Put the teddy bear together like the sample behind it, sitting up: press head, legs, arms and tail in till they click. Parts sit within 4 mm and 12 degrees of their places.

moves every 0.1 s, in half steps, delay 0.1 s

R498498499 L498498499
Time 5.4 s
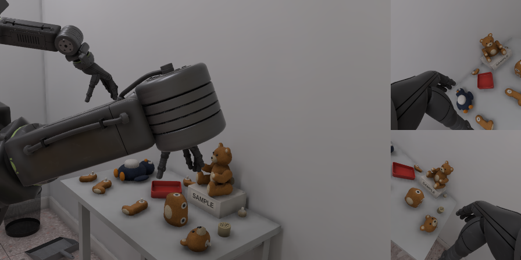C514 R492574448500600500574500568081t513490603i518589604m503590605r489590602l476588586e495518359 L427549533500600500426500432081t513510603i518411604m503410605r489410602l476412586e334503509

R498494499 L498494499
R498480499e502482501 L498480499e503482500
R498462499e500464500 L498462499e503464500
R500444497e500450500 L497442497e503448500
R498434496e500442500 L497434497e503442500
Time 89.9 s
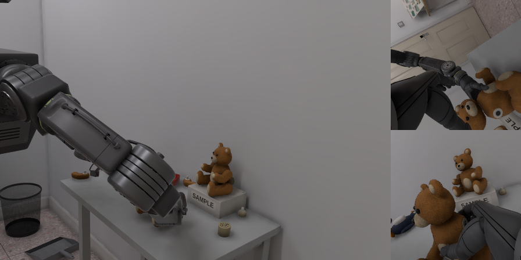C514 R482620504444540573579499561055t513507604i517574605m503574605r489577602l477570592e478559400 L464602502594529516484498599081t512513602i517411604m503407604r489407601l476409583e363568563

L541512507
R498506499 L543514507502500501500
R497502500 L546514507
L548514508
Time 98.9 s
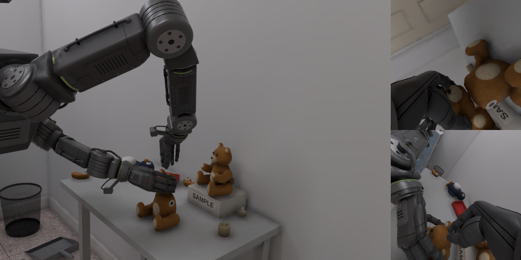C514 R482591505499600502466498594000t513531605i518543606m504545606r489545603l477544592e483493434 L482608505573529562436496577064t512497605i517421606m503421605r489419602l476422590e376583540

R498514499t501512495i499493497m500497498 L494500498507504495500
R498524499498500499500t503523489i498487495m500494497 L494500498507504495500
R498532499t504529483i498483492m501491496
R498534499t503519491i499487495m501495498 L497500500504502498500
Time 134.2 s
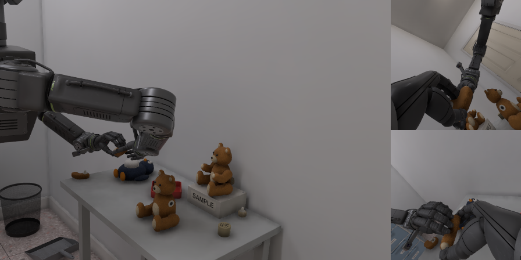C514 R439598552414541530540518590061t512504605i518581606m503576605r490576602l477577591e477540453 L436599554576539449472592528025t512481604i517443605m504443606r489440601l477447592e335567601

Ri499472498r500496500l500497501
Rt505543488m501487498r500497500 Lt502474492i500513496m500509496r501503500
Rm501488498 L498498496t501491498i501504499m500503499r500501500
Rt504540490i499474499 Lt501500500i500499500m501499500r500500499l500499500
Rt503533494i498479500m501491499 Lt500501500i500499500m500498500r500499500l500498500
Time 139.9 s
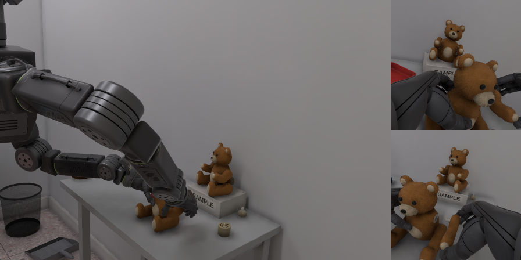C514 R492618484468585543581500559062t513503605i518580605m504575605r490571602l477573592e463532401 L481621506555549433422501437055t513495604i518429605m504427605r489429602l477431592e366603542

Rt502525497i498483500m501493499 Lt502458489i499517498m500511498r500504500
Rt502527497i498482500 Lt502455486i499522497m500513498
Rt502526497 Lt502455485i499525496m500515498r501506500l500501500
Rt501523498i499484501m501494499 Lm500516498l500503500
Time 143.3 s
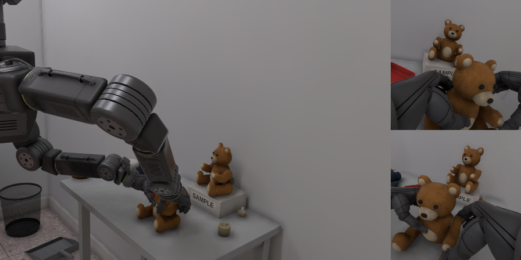C514 R487619492467587538577502564062t509503604i516580605m501575605r490571602l477573592e468529409 L481621505555550433422500437052t512492604i517429605m503427605r489428602l477432592e367602542

R488498511t505528497i501485500m502492499
R493500505t506530497i501484501 L504502493
R500500497i501484500 L498502496
R504500493t506526498i501486501m504492500 L496502499
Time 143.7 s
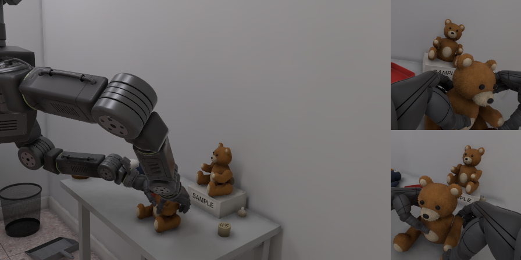C514 R486619492467587537577502564061t507504604i516579605m500575604r489571602l477573592e468529410 L481621505555550433422500437052t513492604i517429605m503427605r489428602l477432592e368602544

R505498491t505523498i501487500m503493500 L494502501
R505498491t503521499i500488501m502494501 L493500502
Rt501519499i499489501m501495500
Rt500517499i498490501 L495500503
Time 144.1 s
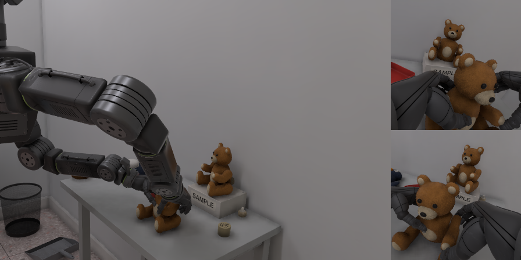C514 R487619491466586537576502565061t511504604i519580605m502575605r490571602l477573592e468530409 L481622505555550433422501437052t514492604i518429605m504427605r490428602l477432592e367602544

Rt500515500m501496500
hold
Rt499515500
Rt499520498i498487500m501494499
R501498498t500529496i498482500m501492499 Lt501455485m500514498
Rt500531495i498481500m501491499
Rt499527496i498484500m501492499
Rt499522498i498486501m501494500
Rt499518499i498488501
Rt499513500i498491501m501496500e498502499
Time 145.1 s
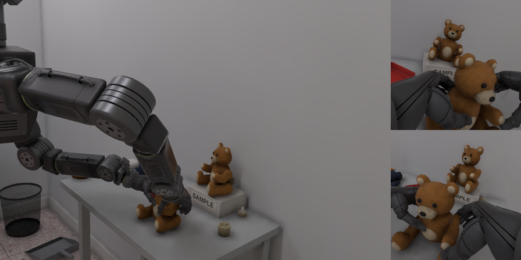C514 R487619490465586537576502565061t511504604i520581605m503575605r490571602l477573592e468530408 L481622505555549433422501437052t515492605i518428605m504427605r490428602l477432592e367602544

Rt499509500i498492501m501497500e496508492 Lt500456485m500515498r500506499
Rt498511500i498491501e495510491
Rt498518499i498488501m500495500e495510491
Rt499527497i498484500m500493499e495510491
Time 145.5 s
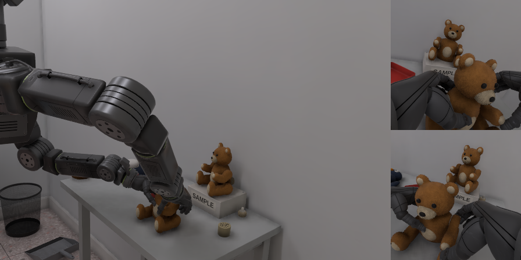C514 R488619490466586537576502565062t511503605i519580605m503575605r490571602l477573592e467530408 L481622505555549433422501437052t515492605i518428605m504427605r490429602l477432592e367603544

Rt499529496i498482500m500492499e493512489
Re492514488
R501496498t499525497i498485500m501493499e490518484 Le502498504
Rt499520498i497487500m501494499e487524479 Le502496504
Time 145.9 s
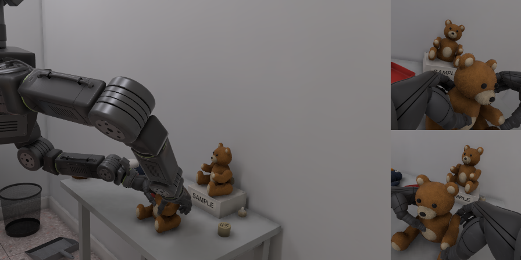C514 R488619490466586537576502565060t511504605i520580605m503574605r490571602l477573592e467530408 L481622505555549433422501437052t515492605i518428605m504427605r490429602l477432592e367603544

Rt498517499i497488501m501495500
Rt499515500i498491501m501497500e477540471 Lt499456485
Rt499512500i498492501e474542466
Rt499513500e473546467
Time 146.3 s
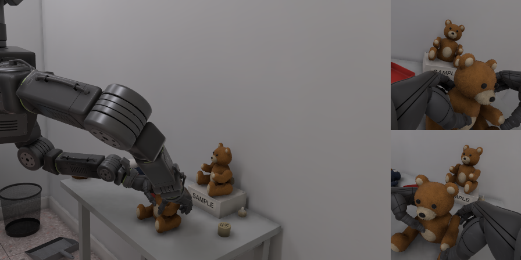C514 R488619491466586537576502565062t510503604i519580605m503574605r490571602l477573592e466533406 L481622505555549433422501437052t514492605i518428605m504427605r490428602l477432592e367602544

Rt499520499i498488501m500496500e476542475
Rt499524498i498486501m500494499e477542478 Lt499459488i499522497m500513498r501506500
Rt499511500i499494501m500497500 Lt498481497i500510499m500506499r500503500
Rt500499500i500501500m501500500 Lt500501500i500499500m500500501r500499500
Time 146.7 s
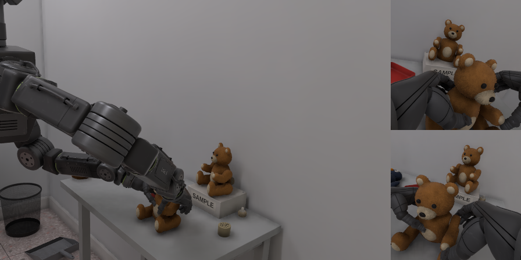C514 R488619491465586537576502565061t510503605i519580606m503574605r490571602l477573592e462540401 L481622505555549433422501437052t514492605i518428605m504427605r490428602l477432592e367602544

Rt500498500m501501500r500501500l500501500 L495500503m500499500l500499500
R500496497t500498500i500502500m500502500r500502500l500502500 Lt500501500i500498500m500498500r500498500l500498500
Rt500498500i500502500m500503500r500503500l500502500 Lt499501500i500498500m500498500r500497500l500497500
Rt500496500i500503500m500504500r500505500l500503499 Lt499503499i500496500m500496500r500496500l500495500
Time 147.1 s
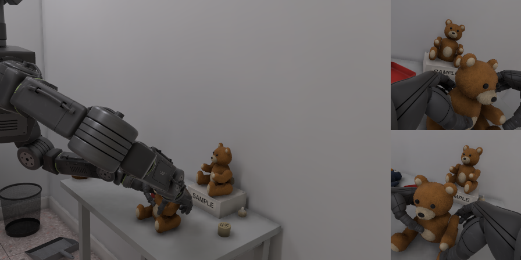C514 R488619490466586537576502565066t511501605i520583605m503576605r489572602l477575592e461542400 L481622506555550433422501437057t515495605i518426605m504425605r490427602l477430592e367602545

Rt501492500i499506499m500510500r500514500l500510495 Lt499509499i500492500m500491500r500491500l500494499
Ri499504500r500513500 Lt499512500i500488500m499487500r500487500l500491497
Rt501496500i498500500 Lt499512500i499487498m499486498r500488499l500489496
Li499493498m500492498r500493500
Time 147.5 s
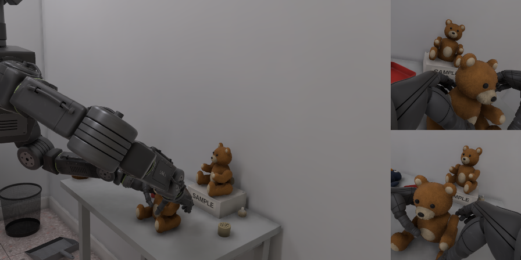C514 R488619490466586537576502565081t511493604i519588605m503586606r489586603l477582589e461542400 L481622506555550433422501437079t513506604i518414605m504413606r490415602l477421590e367602545

Rt501500500 Lt500502500i500499500m500498500r500498500l500495498
Rt501500500 Li500501500m500502501r500501501l500497499
Lt500499500m500504501
R499498502 L496498502r500501500
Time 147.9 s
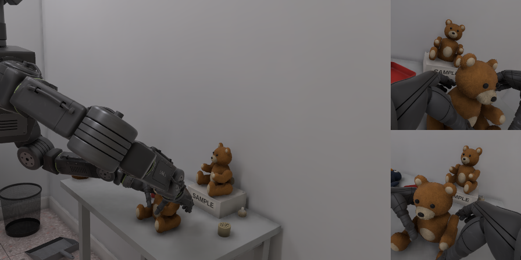C514 R488619490466586537576502565081t512493604i518586605m503587606r489587602l477583588e461542400 L481622506555550433422501437081t513509604i518412605m504409605r490411602l477415587e367602545

R499496502
hold
R497496500 L497496503
hold
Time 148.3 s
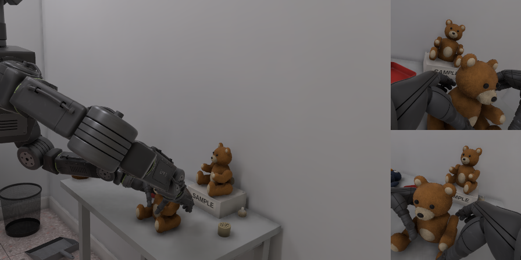C514 R488619490466586537576502565081t513492604i518586605m503587606r489587602l477583588e461542400 L481622506555550433422501437081t513509604i518412604m504412605r490412602l477415587e367602545

R501488496 L492492509
R505478491 L484486516
R513458490501498496500 L473476530
R524440493502494494500 L462466544498502499500
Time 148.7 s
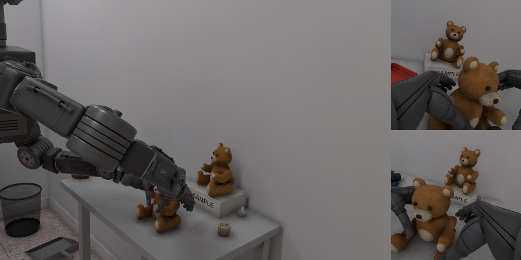C514 R489617489466586537576502565081t513492604i518586605m503587606r489587602l477583588e460541399 L479621507555550433422501437081t513509604i518412604m504412605r490412602l477415587e366602546

R536424506504488485500 L454456556498502496500
R548416524508480475500 L448452563495504493500
R555416550509474464500 L448450566494504492500
R557420578511468452500t500502500i500498500l500498501 L448450566490506490500
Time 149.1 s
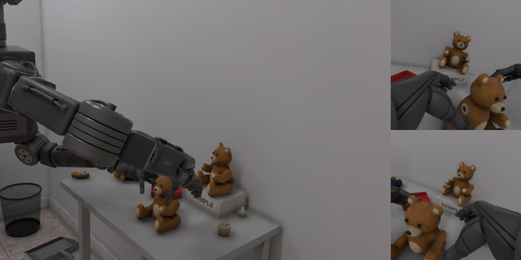C514 R495606490471588537571494570081t513492604i518586605m503587606r489587602l477583588e459539397 L473614516555548431422501438081t513509604i518412604m504412605r490412602l477415587e360602554

R547436601509466445500t500508500i500493500m500494499r500494500l500493503 L449448565490506487500e454476584
R531452616509466442500t500513500i500488500m500489500r500489500l500489503 L449448565490508487500e453470586
R503474622506468445500t500512500i500488500m500488500r500489500l500495502 L449448565490508487500e453464583
R478492622504472451500t500502500i500499500m500496500r500493500l499498500 L449448565490508487500e452460577
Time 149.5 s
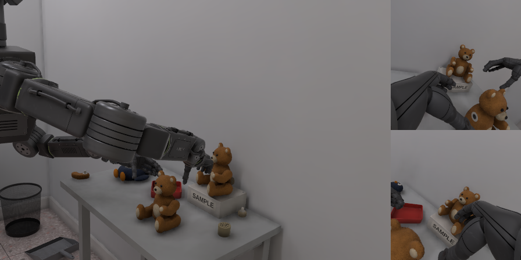C514 R503596506490592538552473581062t513503604i517576605m503579605r489579602l478573592e465540405 L465606526556541428420503440081t513509604i518412604m504412605r490412602l477415587e352599567

R451510613502476460500t501515500i500493500m500495500r500493500l499500499 L449448565489508485500e451456576
R433520603498482467500t500504500i500496500r500498500 L451450563489506485500e452452574
R419528592496486476500m500495500r500497500 L451450563489506485500e453446573
R410532581492490481500 L451450563490506487500e453440570
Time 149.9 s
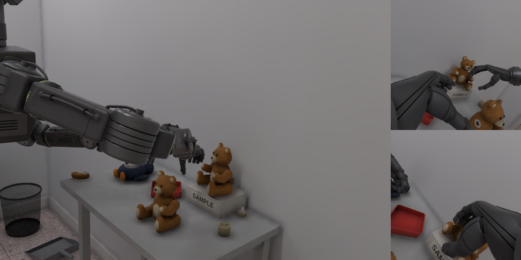C514 R497598523504593537534463587047t513512605i517570605m503572605r490572602l477572592e470545416 L457598536555533423418506443081t513509604i518412604m504412605r490412602l477415587e344593579

R401534574490490487500 L451450566490508487500t500502500i500498500m500498500r500498500l500497499e454434568
R392534572488492490500 L452448564490508487500e454430566
R383536570486490491500 L452450564490508487500m500499500e456424563
R376536569485490493500 L451450563490506487500
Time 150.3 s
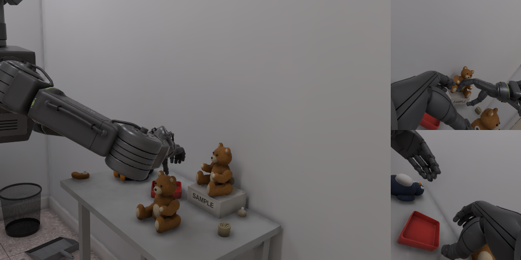C514 R482604535509594532527466590048t513509604i517570605m503570605r490571602l477572592e470556425 L450590546554525420416509446081t513510603i518410604m504410605r490410602l477413586e336583590

R370534567485488496500 L451452563490506487500
R367532564484488497500 L452450562490506487500
R365530563484488500500 L453450560490506487500e466414545
R364530562483488502500 L453450560490506487500e467418537
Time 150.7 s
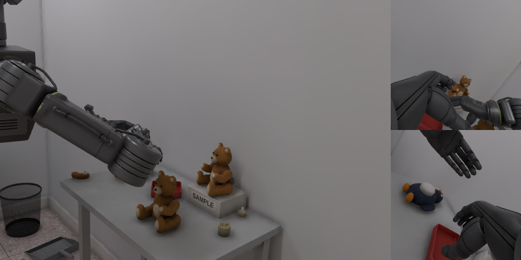C514 R462610546510596525520474594048t513509604i517570605m503570605r490571602l477572592e469565437 L442582556553517417415512448081t513510603i518411604m504410605r490410602l477412586e329570599

R364528562483486502500 L453452560490508487500e466424529
R362524560483486502500 L453452560490508487500e468428523
R364522559485484503500 L453452560490508487500
R364520559485484503500 L455452558490508487500
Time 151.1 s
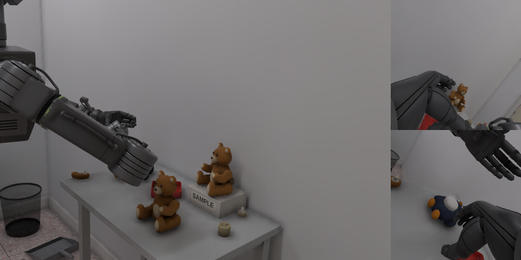C514 R440614556508598516514483598048t513509604i517570605m503570605r490571602l477572592e465572454 L435574566551508414415515450081t513511603i518411604m504410605r490410602l477412586e323558604

R365518557486484504500e451520613 L459458549492506488500
R366514556486484504500 L467464540494506492500
R374512552486486504500 L477474528495504493500
R385510548489486504500 L486484517
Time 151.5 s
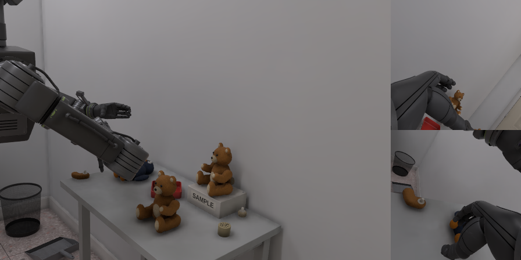C514 R419618565504600509505491599048t513509604i517570605m503570605r490571602l477572592e458576471 L429567574548502413414518453081t513511603i518411604m504410605r490410602l477412586e319549605

R396508544491486505500 L492490506
R409506539492488504500
R420502535493490505500
R430502528495490503500
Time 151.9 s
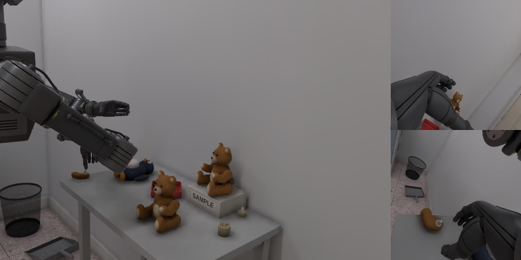C514 R403619572502600503498497600048t513509604i517570605m503570605r490571602l477572592e448577485 L428566576548500412414519453081t513511603i518411604m504410605r490410602l477412586e318548605

R445502522495492503500e467494540
R459502515e476492529
R475500508
hold
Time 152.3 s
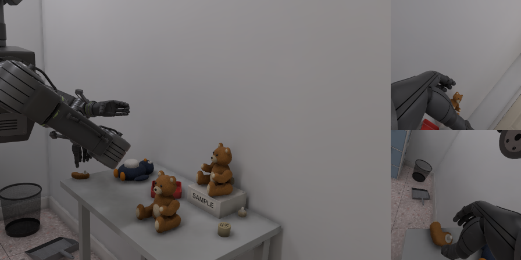C514 R394620576500600500494500600048t513509604i517570605m503570605r490571602l477572592e442577492 L428566576548500412414519453081t513511603i518411604m504410605r490410602l477412586e318548605

hold
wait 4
R501498496
hold
hold
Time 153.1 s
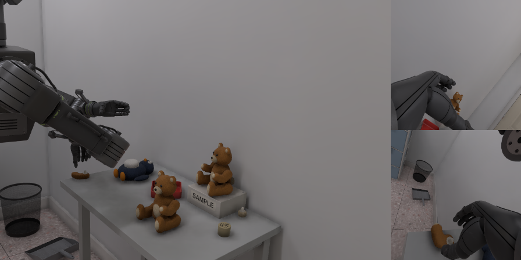C514 R393620576500600500494500600048t513509604i517570605m503570605r490571602l477572592e441577493 L428566576548500412414519453081t513511603i518411604m504410605r490410602l477412586e318548605

R501500496
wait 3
R498506499
R497516497500498500500
R497530497
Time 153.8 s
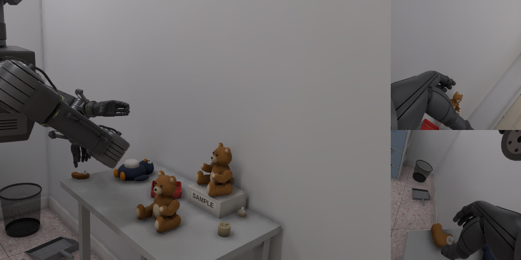C514 R393620576500600500494500600048t513509604i517570605m503570605r490571602l477572592e442577492 L428566576548500412414519453081t513511603i518411604m504410605r490410602l477412586e318548605

R497542497
R498550499
R497554497e479526488
R498546499e476530485
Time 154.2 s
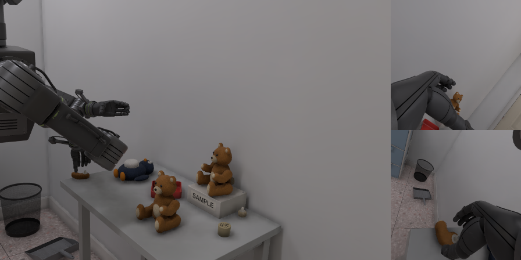C514 R393626576500600500493500600048t513509604i517570605m503570605r490571602l477572592e440579492 L428566576548500412414519453081t513511603i518411604m504410605r490410602l477412586e318548605

R498538496t500502500i500498500m500497500r500497500l500497500e476530485
R500524497t500508500i500492500m500492500r500492500l500491500
R500514497t500511500i500488500m500488500r500488500l500487500
Rt500511500i500488500m500488500r500488500l500488500
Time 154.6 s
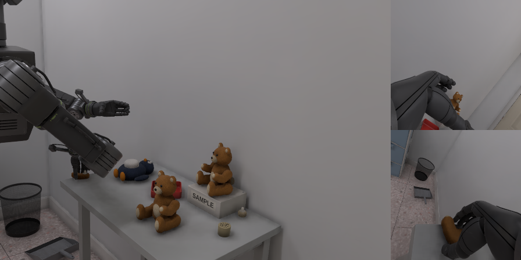C514 R393632576500600500493500600042t513512604i517567606m503567605r490567603l477568592e436583490 L428566576548500412414519453081t513511603i518411604m504410605r490410602l477412586e318548605

R500502497t500502500i500496500m500495500r500495500l500495500
R500502497t501516496i500493498m500500499r500496499
Rt503533488i500485495m500497497r500494498l500501500
Rt504543480i500479492m500493496r501493498
